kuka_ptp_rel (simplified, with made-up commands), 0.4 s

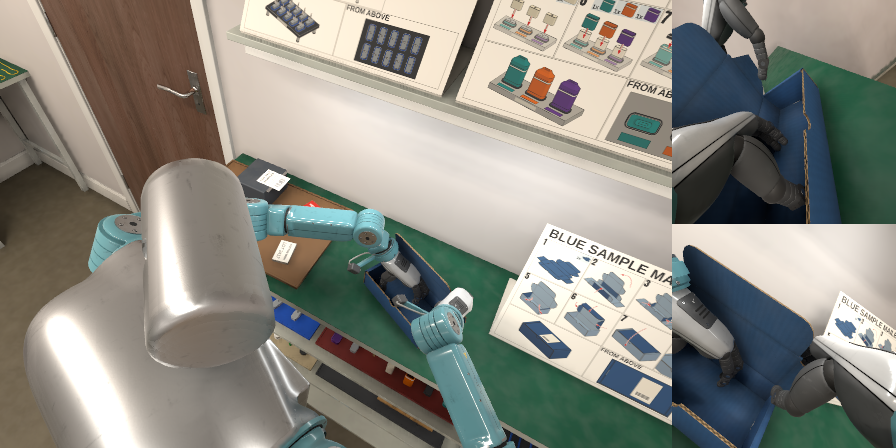R joints 55 43 -59 120 21 -76 76, 532 -148 927, 21 20 -96, 97 -12 19, 23, tips 17 38 120, 20 77 125, 4 77 124. L joints 64 14 -66 76 62 -57 -18, 544 -24 847, 7 2 -100, -36 93 -1, 70, tips 17 -3 125, 21 -88 125, 5 -88 125. Torso joints 292. Base. Camera 17 -292 1741, 48 46 -75, 72 -69 3

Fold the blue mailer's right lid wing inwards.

R: PTP_REL {A1 0.03, A2 -13.35, A3 -5.99, A4 -7.35, A5 -23.36, A6 -11.31, A7 7.26}
R: GRIP(36.2)
R: SET_thumb({thumb_x -1.9, thumb_y -19.3, thumb_z 5.3})
R: SET_index({index_x 0.9, index_y 5.6, index_z 2.5})
R: SET_middle({middle_x -1.0, middle_y -3.9, middle_z 1.7})
L: PTP_REL {A1 0.02, A2 0.00, A3 0.07, A4 -0.31, A5 0.30, A6 0.08, A7 -0.37}
L: GRIP(49.7)
L: SET_thumb({thumb_x -1.6, thumb_y 1.1, thumb_z 0.7})
L: SET_index({index_x -0.5, index_y 5.0, index_z 0.7})
L: SET_middle({middle_x -0.5, middle_y 3.4, middle_z 0.0})
SET_base({forward 0.0, left -0.2, turn_left -0.05})
